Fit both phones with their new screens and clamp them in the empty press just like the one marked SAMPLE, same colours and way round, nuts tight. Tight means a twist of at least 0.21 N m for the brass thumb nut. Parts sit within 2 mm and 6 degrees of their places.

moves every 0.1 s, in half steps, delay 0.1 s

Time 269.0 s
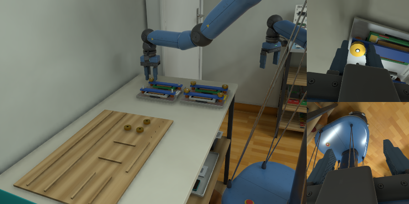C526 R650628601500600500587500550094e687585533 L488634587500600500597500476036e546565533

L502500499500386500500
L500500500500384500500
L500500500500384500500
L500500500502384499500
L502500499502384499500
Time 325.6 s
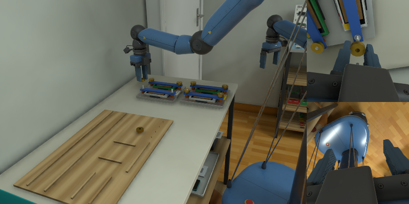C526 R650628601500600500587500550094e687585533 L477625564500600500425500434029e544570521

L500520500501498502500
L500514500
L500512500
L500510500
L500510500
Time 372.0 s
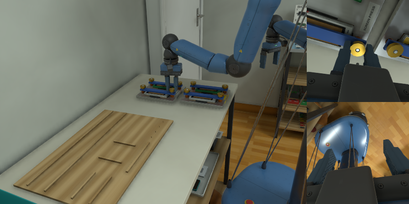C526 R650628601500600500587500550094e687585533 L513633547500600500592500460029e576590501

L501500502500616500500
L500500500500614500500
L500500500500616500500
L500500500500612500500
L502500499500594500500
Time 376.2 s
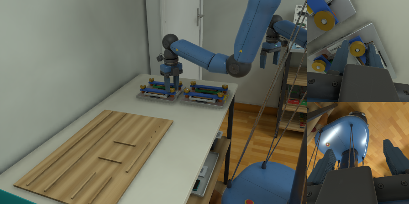C526 R650628601500600500587500550094e687585533 L513633547500600500412500452036e576590501

hold
L500500500
L500498500500506500500
L500498500500528500500
L500498500500556500500
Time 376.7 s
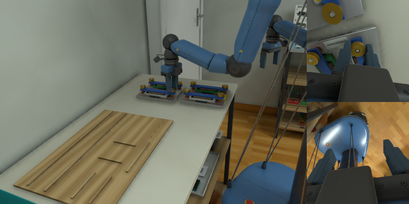C526 R650628601500600500587500550094e687585533 L513633547500600500421500438028e576590501

L500498500500584500492
L500500500500604500500
L500500500500614500500
L500500500500616500500
L500500500500616500500
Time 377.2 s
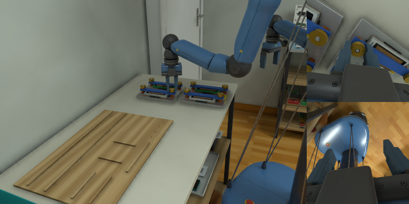C526 R650628601500600500587500550094e687585533 L513633547500600500401500515027e576590501

L500500500500616500500
L500500500500616500500
L500500500500614500500
L500500500498616501500
L500500500498616501500
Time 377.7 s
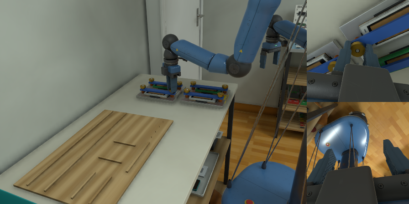C526 R650628601500600500587500550094e687585533 L513634547500600500468500595027e576590501

L500500500500614500500
L500500500500616500500
L500500500500616500500
L500500500500616500500
L500500500500616500500
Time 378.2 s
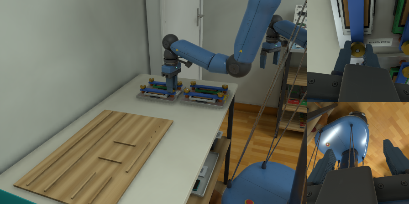C526 R650628601500600500587500550094e687585533 L513634547500600500570500571027e576590501

L500500500500616500500
L500500500500616500500
L500500500501616502500
L500500500501616502500
L500500500500614500500
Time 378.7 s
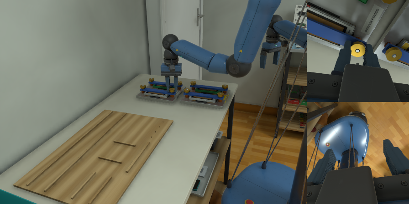C526 R650628601500600500587500550094e687585533 L513634547500600500595500470027e576590501

L500500500501614502500
L500500500501616502500
L500500500500616500500
L500500500501612502500
L500500500501594502500
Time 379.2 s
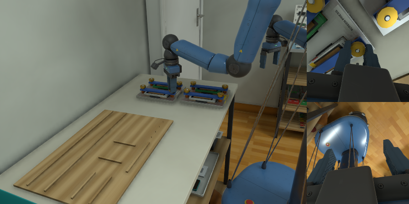C526 R650628601500600500587500550094e687585533 L513634547501600500517500401027e576590501

L500500500500570500510
L500500500500540500509
hold
hold
hold
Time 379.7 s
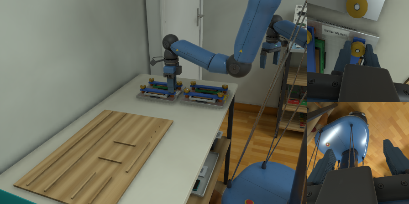C526 R650628601500600500587500550094e687585533 L513634547500600500463500407027e576590501

hold
hold
hold
L500498500500474500500
L500498500500442500500
L500500500500414500500
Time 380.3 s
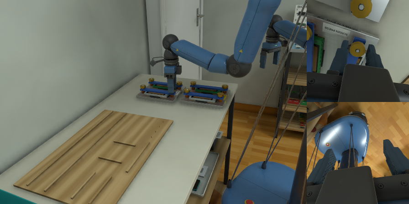C526 R650628601500600500587500550094e687585533 L513634547500600500477500403036e576590501

L500500500500396500500
L500500500500386500500
L500500500500384500500
L500500500500384500500
L500498500500384500500
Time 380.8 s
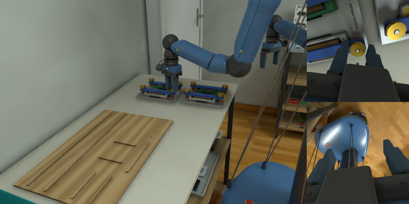C526 R650628601500600500587500550094e687585533 L513634547500600500570500429036e576590501

L500498500500384500500
L500500500500384500500
L500500500500386500500
L500500500500386500500
L500500500500384500500
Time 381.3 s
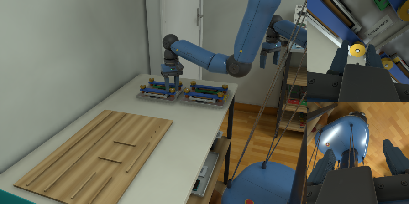C526 R650628601500600500587500550094e687585533 L513634547500600500595500530036e576590501

L500500500502384499500
L500498500502384499500
L502498499500384500500
L500500500500384500500
L500500500500386500500
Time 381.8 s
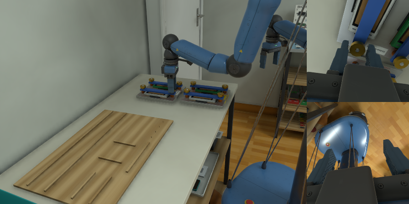C526 R650628601500600500587500550094e687585533 L513634547500600500516500599036e576590501

L500500500500384500500
L500500500500384500500
L500500500500386500500
L500498500500384500500
L500498500500384500500
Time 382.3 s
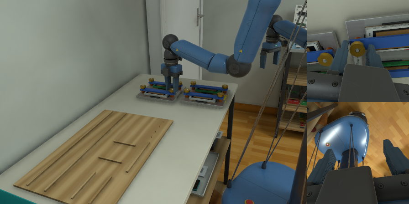C526 R650628601500600500587500550094e687585533 L513634547500600500420500560036e576590501

L500500500501384502500
L500500500501384502500
L502500499502388499500
L502500499502406499500
L499500498500430500485
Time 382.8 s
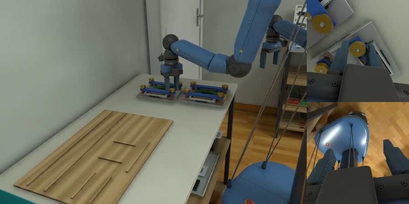C526 R650628601500600500587500550094e687585533 L513634547500600500409500458036e576590501

L500500500500462500500
L500500500500486500500
hold
L500498500500506500500
L500498500500530500500
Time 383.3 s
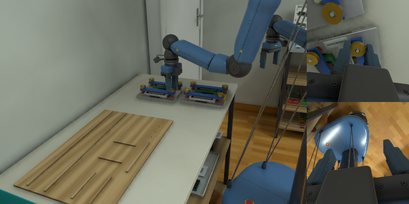C526 R650628601500600500587500550094e687585533 L513634547500600500422500437029e576590501

L500498500500556500500
L500498500500582500490
L500498500498604501500
L500498500498614501500
L500498500500616500500
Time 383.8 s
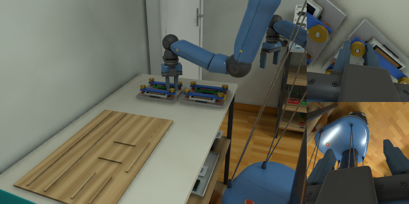C526 R650628601500600500587500550094e687585533 L513634547500600500400500503029e576590501

L500498500500616500500
L500498500500616500500
L500498500500616500500
L500498500500616500500
L500498500500616500500
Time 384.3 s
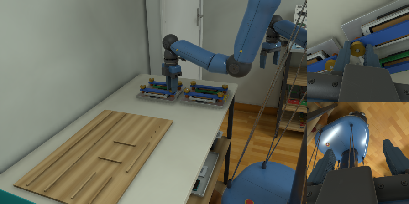C526 R650628601500600500587500550094e687585533 L513634547500600500458500591029e576590501

L500498500500614500500
L500498500500616500500
L500498500500616500500
L500498500500616500500
L500498500500616500500
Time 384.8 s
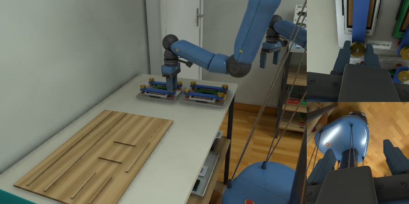C526 R650628601500600500587500550094e687585533 L513634547500600500562500579029e576590501

L500500500500616500500
L500500500500616500500
L500500500500616500500
L500500500500616500500
L500500500500616500500
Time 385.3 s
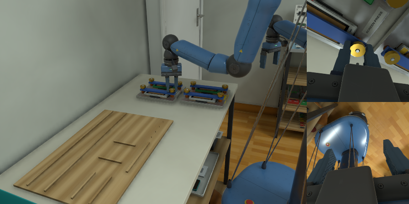C526 R650628601500600500587500550094e687585533 L513634547500600500598500481029e576590501

L500500500500614500500
L500500500500616500500
L500500500500616500500
L500500500500616500500
L500500500501612502500
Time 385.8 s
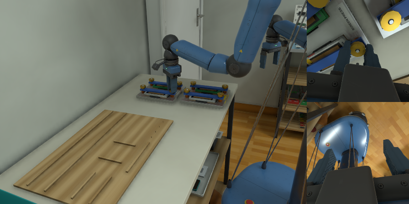C526 R650628601500600500587500550094e687585533 L513634547500600500528500404029e576590501

L500500500501594502500
L500498500500570500510
L500498500500538500507
hold
hold
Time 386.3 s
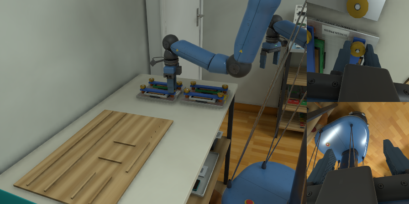C526 R650628601500600500587500550094e687585533 L513634547500600500464500407029e576590501

L500500500500500500500
hold
hold
hold
L500498500500476500500
L502498499500448500500
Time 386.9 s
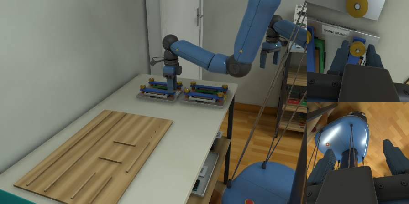C526 R650628601500600500587500550094e687585533 L513634547500600500466500406036e576590501

L502500499500422500500
L500500500500404500500
L500500500500396500500
L500500500500394500500
L500500500500394500500
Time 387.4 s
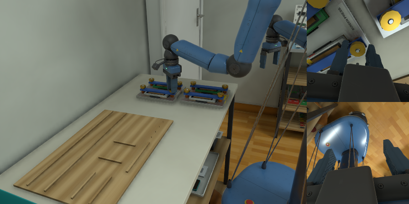C526 R650628601500600500587500550094e687585533 L513634547500600500546500411036e576590501

L500500500500394500500
L500500500500394500500
L500498500500394500500
L500498500500394500500
L500500500500394500500
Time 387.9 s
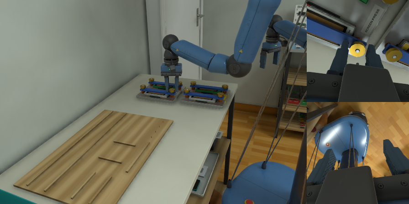C526 R650628601500600500587500550094e687585533 L513634547500600500600500492036e576590501

L500500500500394500500
L500500500500394500500
L500500500502394499500
L500498500503394501500
L500498500500394500500
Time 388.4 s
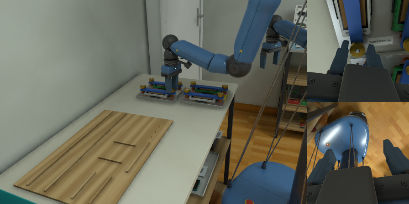C526 R650628601500600500587500550094e687585533 L513634547500600500560500580036e576590501

L502500499500398500500
L500500500500414500500
L500500500500436500485
L500500500500464500500
hold
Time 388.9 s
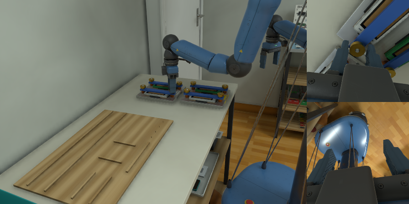C526 R650628601500600500587500550094e687585533 L513634547500600500486500599036e576590501

hold
L500500500500506500500
L500500500500526500500
L500500500500550500500
L500500500500576500492
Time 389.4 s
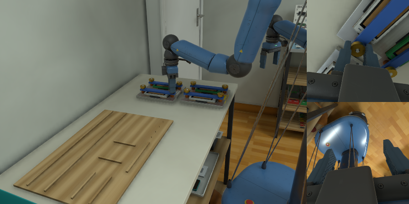C526 R650628601500600500587500550094e687585533 L513634547500600500498500600028e576590501

L500500500500596500500
L500500500500604500500
L500500500500606500500
L500500500500606500500
L500500500500606500500
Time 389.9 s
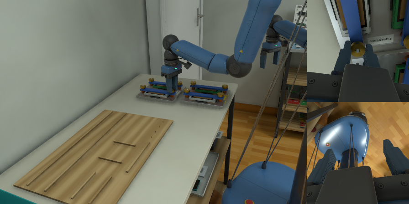C526 R650628601500600500587500550094e687585533 L513634547500600500578500562027e577590501

L500500500500606500500
L500500500498606501500
L500500500498606501500
L500500500500606500500
L500500500500606500500
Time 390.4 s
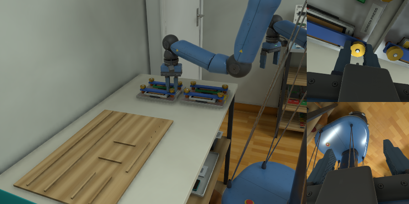C526 R650628601500600500587500550094e687585533 L513634547500600500594500467027e576590501

L500500500500606500500
L500500500500606500500
L500500500500606500500
L500500500501590502490
L500500500501568502490
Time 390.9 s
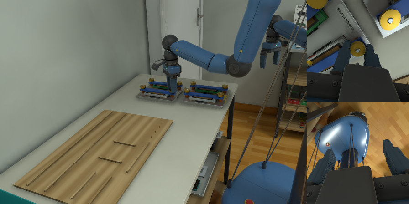C526 R650628601500600500587500550094e687585533 L513634547500600500527500404030e576590501

L502500499500540500500
hold
hold
L500500500500500500490
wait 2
L500500500500498500511
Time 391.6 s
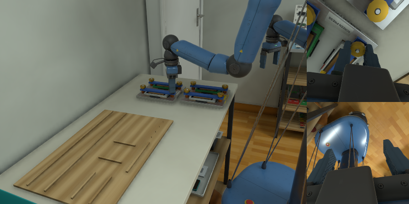C526 R650628601500600500587500550094e687585533 L513634547500600500503500400028e577590501

hold
hold
hold
hold
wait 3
L500484500
